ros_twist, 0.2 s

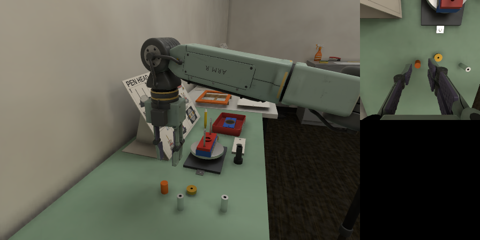R 837 104 909, -1 -1 -100, -97 25 1, 35. Camera 761 541 1186, 9 -92 -38, -100 -9 -2

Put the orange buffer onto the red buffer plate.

twist: {linear: {x: 0.041, y: 0.065, z: -0.127}, angular: {x: 0.00, y: 0.00, z: 0.00}}
gripper: {position: 0.035}
